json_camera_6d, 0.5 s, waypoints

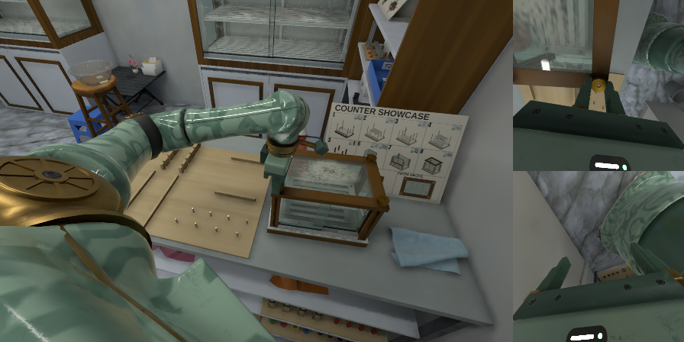R 158 821 417, 1 70 71, -91 -29 30, 110. L 54 36 597, -1 71 71, -32 67 -67, 24. Base. Camera 1517, 0 -71 -71
{"right": {"position": [0.158, 0.821, 0.417], "rotation": [-0.422, 0.646, -0.636, -0.906, -0.294, 0.304], "gripper": 0.110}, "left": {"position": [0.054, 0.036, 0.597], "rotation": [0.946, 0.236, -0.221, -0.323, 0.666, -0.672], "gripper": 0.024}, "base": [0.000, 0.000, 0.000]}

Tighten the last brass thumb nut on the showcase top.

{"right": {"position": [0.158, 0.821, 0.417], "rotation": [-0.422, 0.646, -0.636, -0.907, -0.294, 0.303], "gripper": 0.110}, "left": {"position": [0.056, 0.037, 0.597], "rotation": [0.976, 0.157, -0.150, -0.217, 0.689, -0.692], "gripper": 0.036}, "base": [0.000, 0.000, 0.000]}
